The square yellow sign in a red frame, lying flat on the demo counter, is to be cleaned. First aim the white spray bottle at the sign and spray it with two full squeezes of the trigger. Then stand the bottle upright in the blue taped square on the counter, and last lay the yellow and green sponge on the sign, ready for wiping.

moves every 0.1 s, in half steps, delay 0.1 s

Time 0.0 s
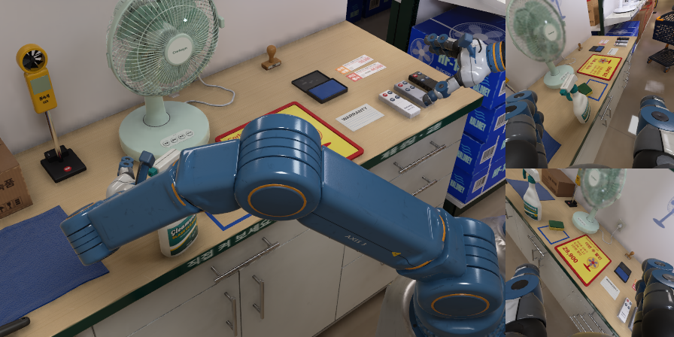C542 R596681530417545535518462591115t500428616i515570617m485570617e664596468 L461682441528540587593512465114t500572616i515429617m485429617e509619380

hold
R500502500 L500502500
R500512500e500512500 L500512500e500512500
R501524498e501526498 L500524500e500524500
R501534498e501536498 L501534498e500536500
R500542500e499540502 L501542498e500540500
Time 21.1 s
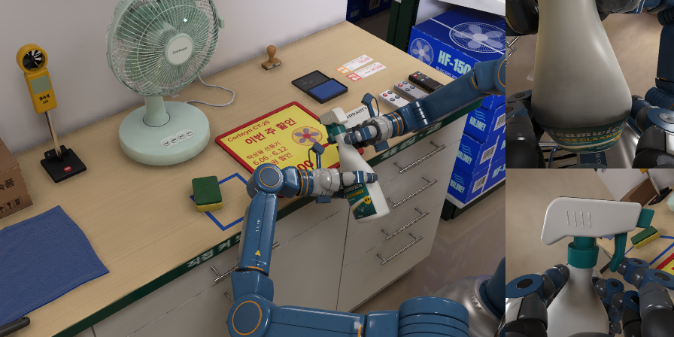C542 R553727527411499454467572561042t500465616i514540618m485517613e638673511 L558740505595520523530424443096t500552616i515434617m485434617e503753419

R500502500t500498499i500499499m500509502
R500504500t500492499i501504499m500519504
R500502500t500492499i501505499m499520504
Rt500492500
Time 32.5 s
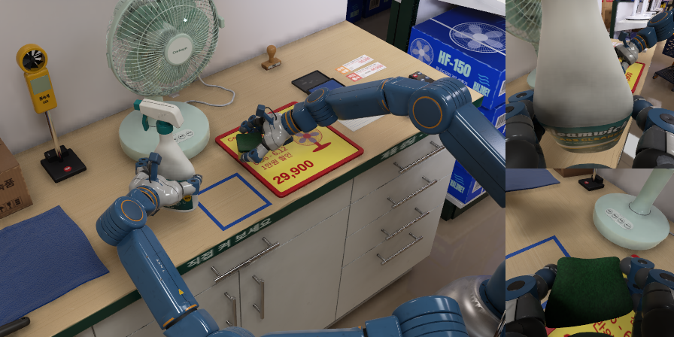C542 R499747552419557509505491599067t500456616i515544618m484548618e593682499 L457722491529531590595499470095t500554616i515435618m485436617e491735391

R586490580500508500500m501496500
R582490575500510500500
R574492569500510500500t500504499m501495500
R560492556500508500500i500499500
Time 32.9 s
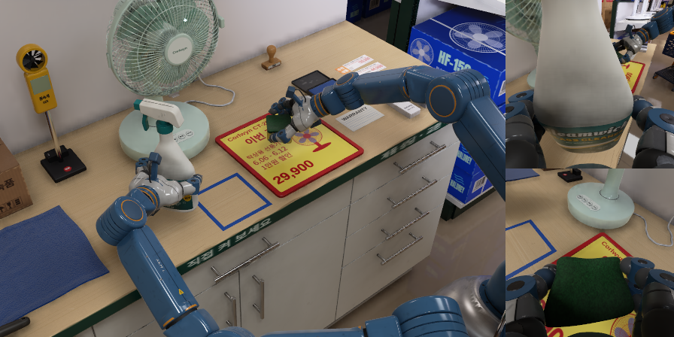C542 R515746568419557514511491599069t500455616i515544618m484548617e603681505 L457722491529531590595499470095t500554616i515435618m485436617e491735391

R545494539t500505499m501494500
R527496522500502500500
Rt500504500
R503498499t500503500m501495500
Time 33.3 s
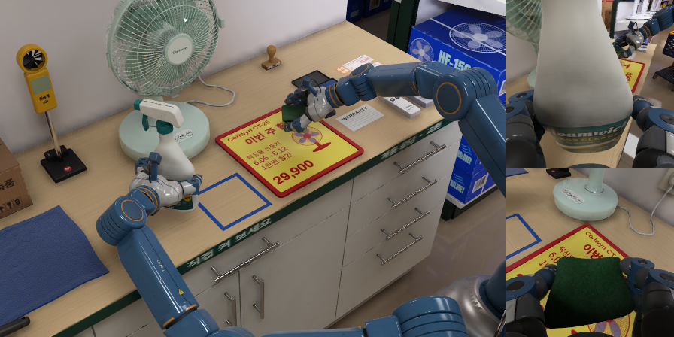C542 R526745577420558517515492598068t500456616i515544618m484548617e608682508 L457722491529531590595499470095t500554616i515435618m485436617e491735391

hold
Rt500503500
Ri500500499 L514500508
L530506521501496498500
Ri500499500 L547516540499492497500
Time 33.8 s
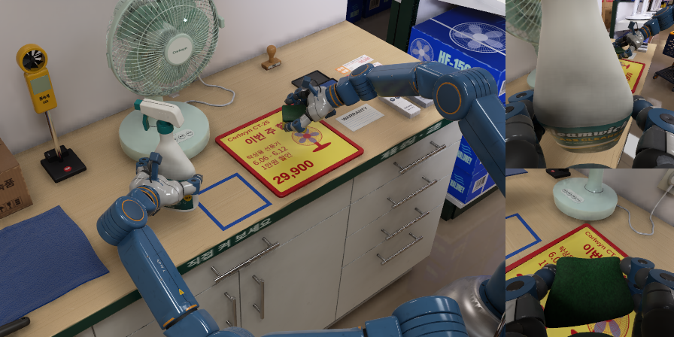C542 R526745577420558518515492598069t500455616i515544617m484548617e608682509 L458722492529531590595499470095t500554616i515435618m485436617e491735391

Rt500504500 L558526555499492497500e510536510
Rm501494500 L568532567e511536525
Rt500505500i500498500 L573536575501502498500
L569538573502510501500
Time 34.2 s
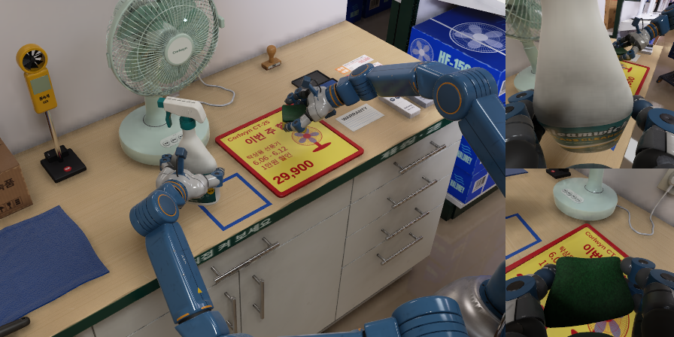C542 R526745577420558518515492598069t500455616i515545617m484548617e608682509 L470729504525531592597497474095t500554616i515435618m485436617e493742393

L562540569503516504500
Rt500504499i500499500m501495500 L549546557502516505500
Rt500503499 L534550537501514503500
Rm501496500 L520546518501508503500
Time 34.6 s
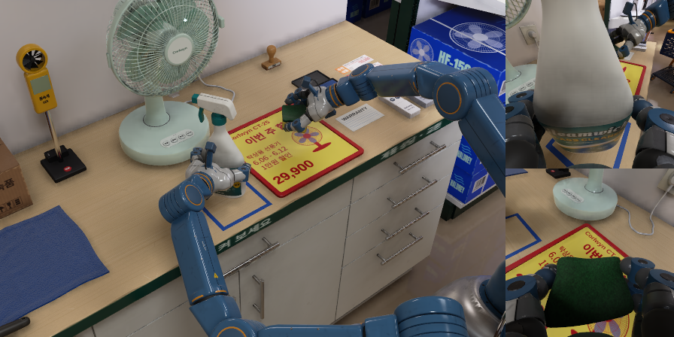C542 R526745577420558518515492598068t500456616i515544617m484548617e608682508 L483739519534531589594498465095t500554616i515435618m485436617e496747405

L509538505
Rt500503500 L503530499
Ri499500500 L501522498
L501512498
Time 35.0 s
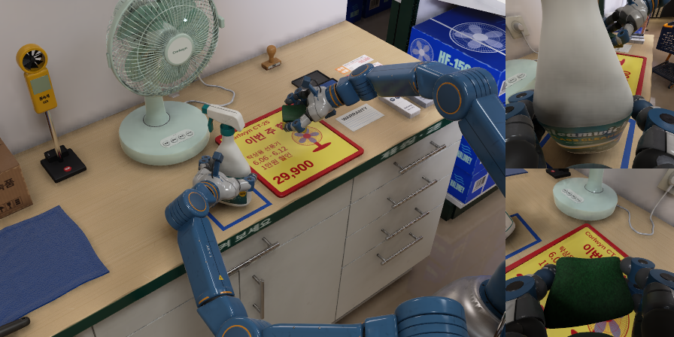C542 R526745577420558517515492598068t500455616i515544617m484548617e608682508 L485749522537531588592499462095t500554616i515435618m485436617e499751407

Ri500499500
Rt500505500m501495500
Ri500498500m501494500
L501496498
hold
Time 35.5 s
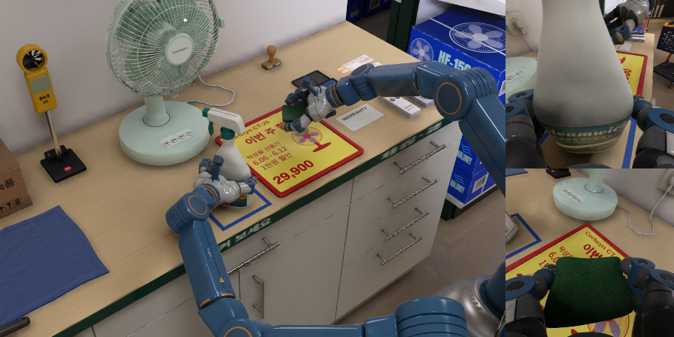C542 R526745577420558517515492598068t500455616i515544617m484548617e608682509 L486751522537531588592499462095t500554616i516435618m486436617e499752407

hold
Lm501524503
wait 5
Rm501495500 L501498498t500486500i500508502m501514503
Rt500503500i500499500 Lt500498501i500501501m500502501
Rm501496500 Lt500501500i500499500m500499500
Ri499500500 Lt500501500i500499500m500499500
Lt500501500i500499501m500498501
Rt500503500 Lt500502500i500498501m500498500
Lt500511500i500493498m500493499
Ri500499500 Lt500520497i500487493m500489495
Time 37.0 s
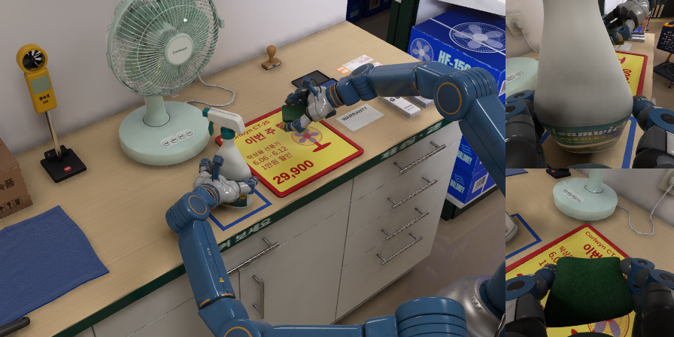C542 R526745577420558518515491598069t500455616i515544617m484548617e608682509 L485750522537531588592500462103t500557616i515430617m485432617e499752407

Rt500505499m501495500 Lt500519496i500484489m500488494
Ri500498500 Li500489492m500494495
Li500497497m500498498
Ri500499500 Li500503502m500502501
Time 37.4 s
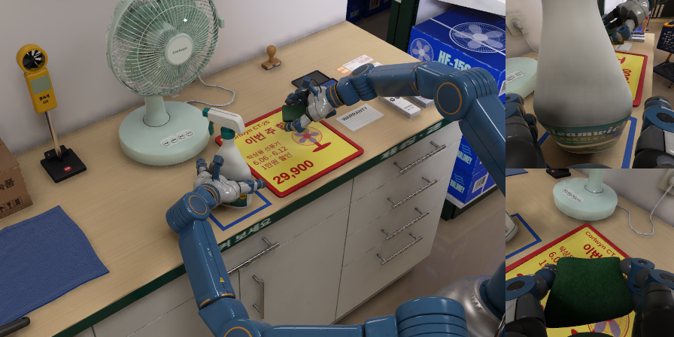C542 R526745577420558518515492598068t500456616i515544617m484548617e608682509 L486750522537531588592500462114t500577613i515417609m485422613e499752407

Rt500503500 L498498492t500505496i500499499m500497498
L490494474t500507495i500497498m500495497
Rt500502500m501496500 L481486453i500498499
L470478431
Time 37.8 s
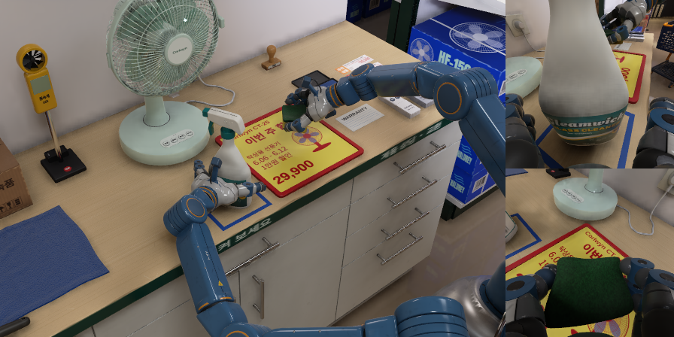C542 R526745577420558517515492598068t500456616i515544617m484548617e608682509 L485750520537531588592500462114t500580610i515417610m485420612e499752405

L462470420i500501501
L454460426
L451458443
Rt500504500m501495500 L458464465
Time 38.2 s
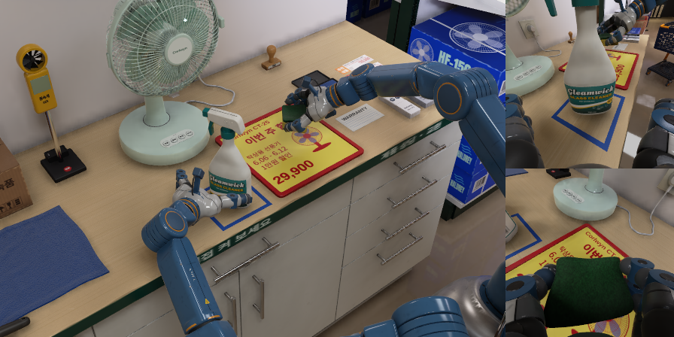C542 R526745577420558518515491598068t500455616i515544617m484548618e608682509 L476743504536531588592500462114t500584608i515416609m485417610e496750394

L471472482
L488484493500502500500
L498496499
hold
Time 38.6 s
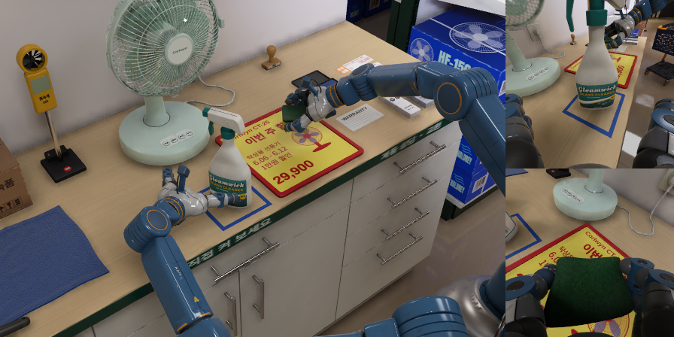C542 R526745577420558518515491598068t500455616i515544617m484548618e608682509 L470738499537531587592499461114t500584607i515417610m485417610e494745393

hold
hold
R497516501
R495534502
R493548501
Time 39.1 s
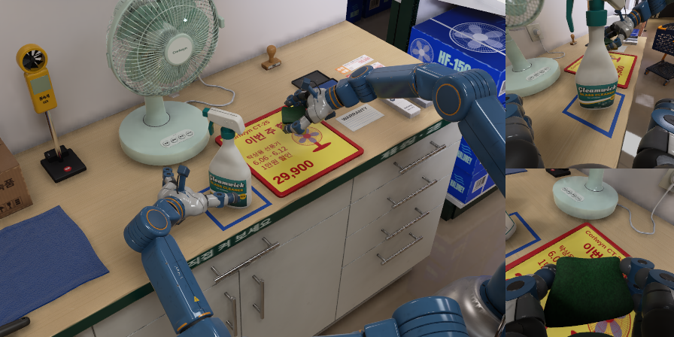C542 R526746577420558518515491598068t500455616i515544617m484548618e608683509 L470737499537531587592499461114t500584607i515417610m485417610e494745393

R493554501
R495552502
R497544501
R500534500
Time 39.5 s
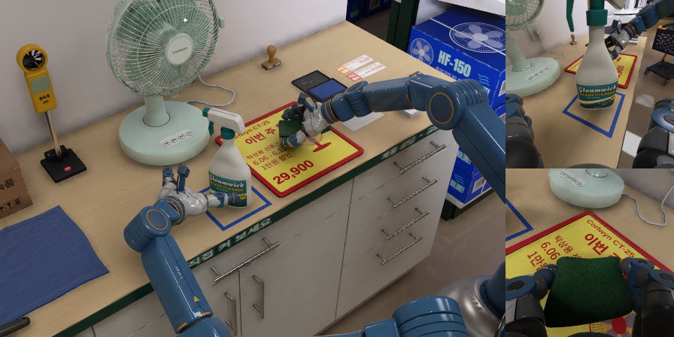C542 R524759578420558517515492598068t500455616i515544617m484548618e606691512 L470738499537531587592499461114t500584607i515417610m485417610e494745393

R501524498
R501514498
hold
hold
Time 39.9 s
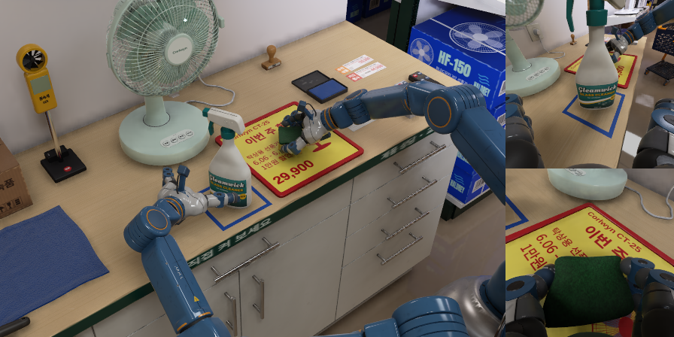C542 R524764578420557518515491598069t500455616i515544617m484548618e606694513 L470738499537531587592499461114t500584607i515417610m485417610e494745393

hold
Rt500503500i500501500m500496500
Rt500495501i500507501m500503501
Rt500486500i500514500m501511500
Rt500484500i500515500m501513500
Rt500485498i500513499m501511499
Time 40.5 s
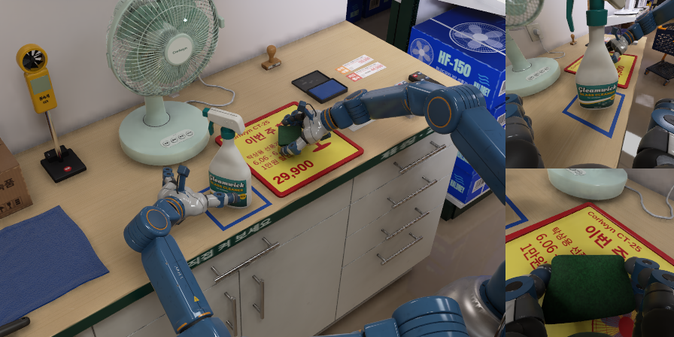C542 R524764578420558518515491598085t500446617i515552618m484555618e606694513 L470738499537531587592499461114t500584607i515417610m485417610e494745393

Rt500489498i500507499m500508499
Rt500496499m500503499
Rt500501500m500500499
R504488497t500496500i500506500m500505500
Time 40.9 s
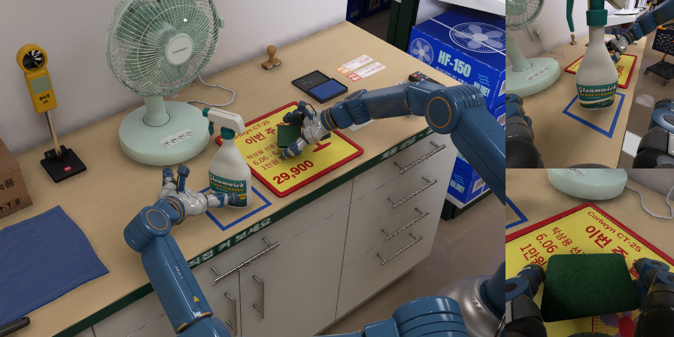C542 R524764578420558518515492598105t500435615i515561617m485563617e606695513 L470738499537531587592499461114t500584607i515417610m485417610e494745393

R511468497t500495500i500507500m500506500
R521446496
R529428493
R537416491
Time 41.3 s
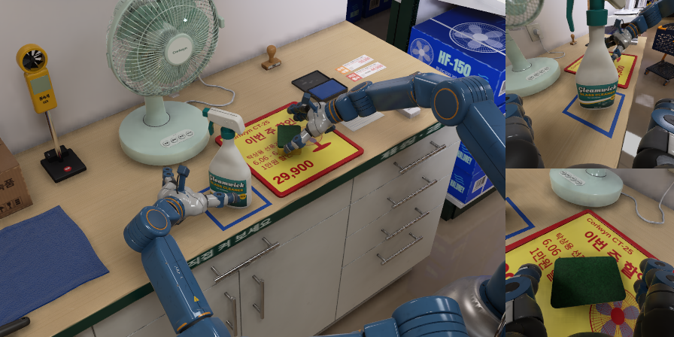C542 R527755577420557518516491598115t500431615i515568617m485568617e609689512 L470738499537531587592499461114t500584607i515417610m485417610e494745393

R543410489
R544412488e528432470
R544418490
R537428491
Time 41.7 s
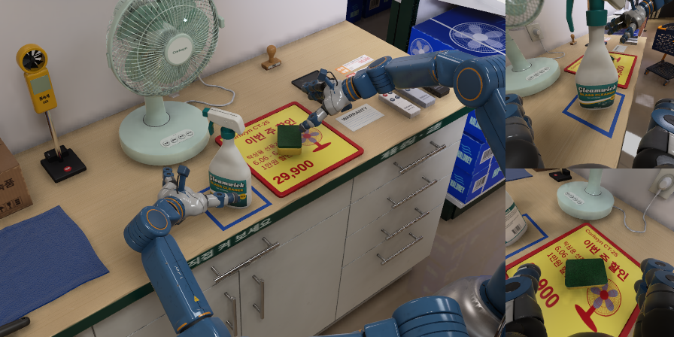C542 R536736575420557518516491598115t500430615i515569617m485569617e616673507 L470738499537531587592499461114t500584607i515417610m485417610e494745393

R529446493
R516468495
R505486498
hold
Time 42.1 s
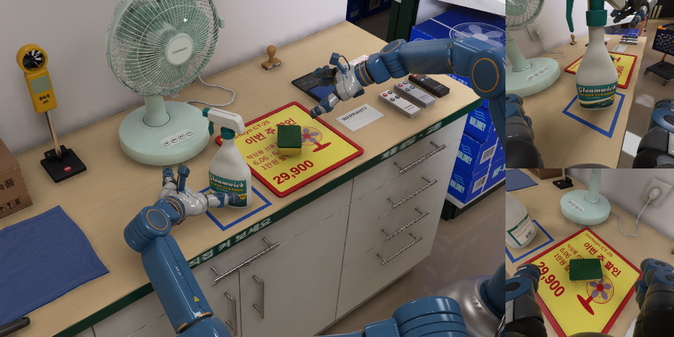C542 R542726574420557518516491598115t500430615i515569617m485569617e620665502 L470738499537531587592499461114t500584607i515417610m485417610e494745393

hold
hold
hold
hold
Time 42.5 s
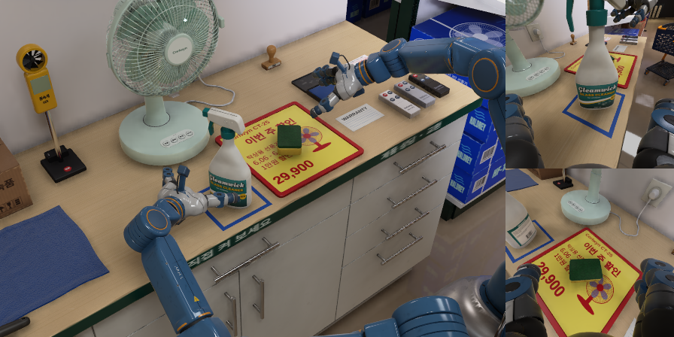C542 R542726574420558518515492598115t500430615i515569617m485569617e620665502 L470738499537531587592499461114t500584607i515417610m485417610e494745393

hold
hold
hold
hold
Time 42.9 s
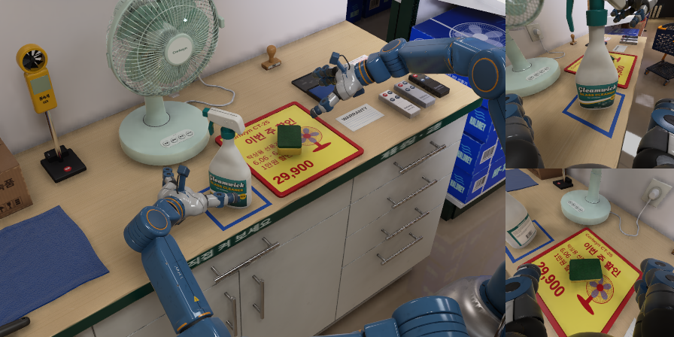C542 R542726574420558518515492598115t500430615i515569617m485569617e620665502 L470738499537531587592499461114t500584607i515417610m485417610e494745393

done
